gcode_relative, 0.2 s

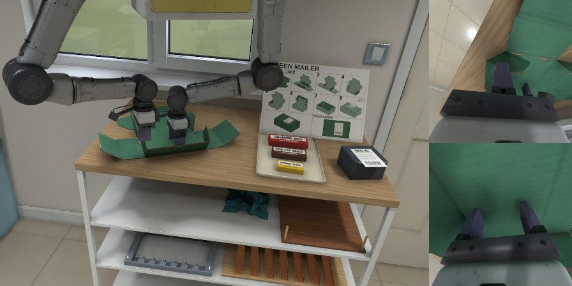R 180 -10 15, 0 0 -100, 100 0 0, 70. L 95 124 93, -1 0 -100, 100 1 -1, 0. Base. Camera -960 308 659, 81 -34 -48, -35 -93 6

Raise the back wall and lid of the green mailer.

T1 G91 G1 X0.0 Y0.0 Z0.0 A0.0 B0.0 C0.0 S70.2
T2 G91 G1 X23.4 Y1.2 Z-4.3
